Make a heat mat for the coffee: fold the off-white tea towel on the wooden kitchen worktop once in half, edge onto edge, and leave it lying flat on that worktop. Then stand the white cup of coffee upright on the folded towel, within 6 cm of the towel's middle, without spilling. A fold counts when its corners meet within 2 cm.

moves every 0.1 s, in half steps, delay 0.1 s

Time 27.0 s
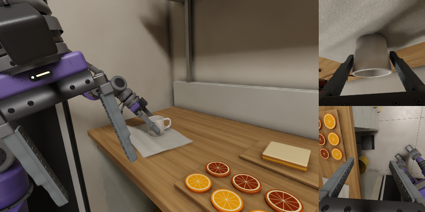C515 R481536297523597512416526453080e364469271 L497571425565576500500500600080e394471366

L496494500
L490486499
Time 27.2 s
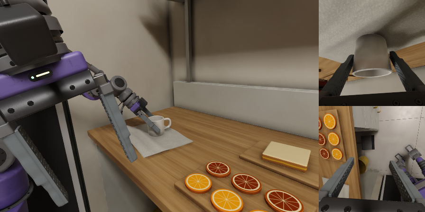C515 R481536297523597512416526453080e364469271 L497571425565576500500500600080e394471366

L483474499
L478464499
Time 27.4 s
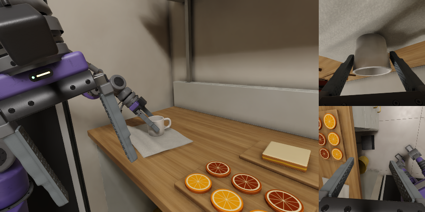C515 R481536297523597512416526453080e364469271 L496570425565576500500500600080e393471365

L472454501
L468446501
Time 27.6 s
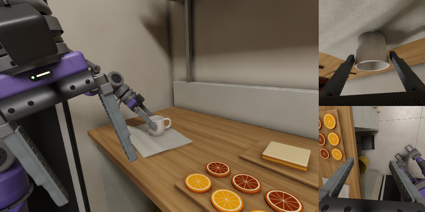C515 R481536297523597512416526453080e364469271 L494566425564576500500500600080e390470362

L464438499
L464432499
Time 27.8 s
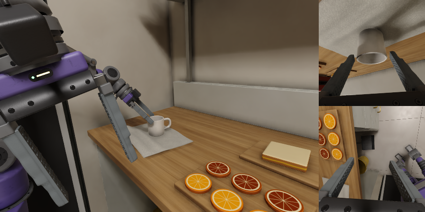C515 R481536297523597512416526453080e364469271 L490560425564576500500500600080e385470358

L467432500
L471438499
